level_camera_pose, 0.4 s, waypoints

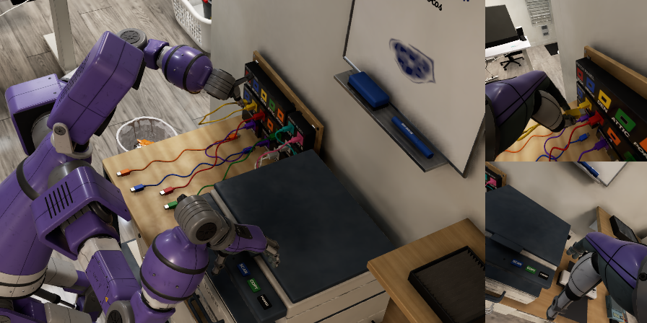R 54 1216 917, 0 100 0, 92 0 38, 96, tips 15 -12 123, 21 106 124, 4 106 125, -13 107 122. L 52 1427 1674, 42 89 15, 35 -1 -94, 3, tips 17 -34 124, 16 -58 125, 7 -45 63, -10 -43 55. Base. Camera 1675, 3 71 70, 100 -4 0
R513804479500600500592500538096t500500500i500500500m500500500r500500500 L513857668542589515535499406003t500500500i500500500m500500500r500500500 B500500500

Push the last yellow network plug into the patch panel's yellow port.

L521856673554579528547500412000t502468485i506528485m500501500
